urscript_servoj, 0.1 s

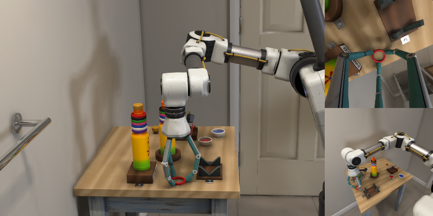R joints 122 2 -97 103 103 -81 -26, 530 181 13, 0 0 -100, -57 82 0, 41, tips 0 -27 199, 23 13 199, -24 14 199. Torso joints 137. Camera 337 1419 636, 17 -94 -30, -98 -17 -5
servoj([2.1365, 0.0285, -1.6844, 1.7921, 1.7972, -1.4180, -0.4471])
rq_move(195)
set_thumb([0.000, -0.027, 0.199])
set_index([0.023, 0.013, 0.199])
set_middle([-0.024, 0.014, 0.199])
set_torso([0.137])

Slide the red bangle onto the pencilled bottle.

servoj([2.1799, 0.0453, -1.6497, 1.7852, 1.8495, -1.4501, -0.4678])
rq_move(216)
set_thumb([0.000, -0.016, 0.196])
set_index([0.008, 0.005, 0.195])
set_middle([-0.008, 0.005, 0.195])
set_torso([0.138])
